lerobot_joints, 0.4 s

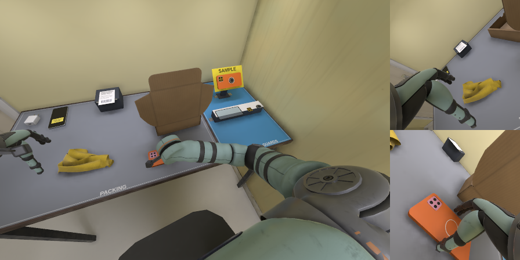R joints 38 28 -52 113 46 -115 109, 443 -80 22, 0 0 -100, 99 -12 0, 75, tips 13 -4 104, 18 83 105, 4 84 105. L joints 65 80 -53 129 86 -89 95, 460 242 216, 0 0 -100, -100 0 0, 81, tips 13 10 103, 18 -89 104, 3 -90 105. Torso joints 272. Base. Camera 114 -34 574, 56 -30 -77, -43 -90 4
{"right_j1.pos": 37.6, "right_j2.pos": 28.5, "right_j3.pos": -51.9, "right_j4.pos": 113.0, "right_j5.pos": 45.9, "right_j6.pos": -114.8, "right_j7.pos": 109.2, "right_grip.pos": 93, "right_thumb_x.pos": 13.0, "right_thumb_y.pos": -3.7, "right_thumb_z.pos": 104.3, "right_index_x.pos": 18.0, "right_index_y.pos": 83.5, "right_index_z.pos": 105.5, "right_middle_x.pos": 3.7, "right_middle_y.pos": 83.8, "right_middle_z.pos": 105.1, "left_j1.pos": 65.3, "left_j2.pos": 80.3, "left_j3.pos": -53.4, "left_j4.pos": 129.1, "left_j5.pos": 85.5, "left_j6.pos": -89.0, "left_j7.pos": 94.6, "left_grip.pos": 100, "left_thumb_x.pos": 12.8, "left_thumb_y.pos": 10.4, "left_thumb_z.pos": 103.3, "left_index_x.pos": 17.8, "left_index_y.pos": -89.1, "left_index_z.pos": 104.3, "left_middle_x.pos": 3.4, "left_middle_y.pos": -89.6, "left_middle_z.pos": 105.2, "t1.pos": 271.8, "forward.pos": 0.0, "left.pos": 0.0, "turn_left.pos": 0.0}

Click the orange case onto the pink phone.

{"right_j1.pos": 37.9, "right_j2.pos": 27.4, "right_j3.pos": -51.4, "right_j4.pos": 112.9, "right_j5.pos": 46.7, "right_j6.pos": -116.7, "right_j7.pos": 109.8, "right_grip.pos": 62, "right_thumb_x.pos": 13.0, "right_thumb_y.pos": 9.5, "right_thumb_z.pos": 104.2, "right_index_x.pos": 18.0, "right_index_y.pos": 70.8, "right_index_z.pos": 105.3, "right_middle_x.pos": 3.8, "right_middle_y.pos": 71.6, "right_middle_z.pos": 105.1, "left_j1.pos": 65.3, "left_j2.pos": 80.3, "left_j3.pos": -53.4, "left_j4.pos": 129.1, "left_j5.pos": 85.5, "left_j6.pos": -88.9, "left_j7.pos": 94.6, "left_grip.pos": 100, "left_thumb_x.pos": 12.7, "left_thumb_y.pos": 10.3, "left_thumb_z.pos": 103.3, "left_index_x.pos": 17.8, "left_index_y.pos": -89.0, "left_index_z.pos": 104.3, "left_middle_x.pos": 3.4, "left_middle_y.pos": -89.5, "left_middle_z.pos": 105.3, "t1.pos": 271.8, "forward.pos": 0.0, "left.pos": 0.1, "turn_left.pos": 0.0}
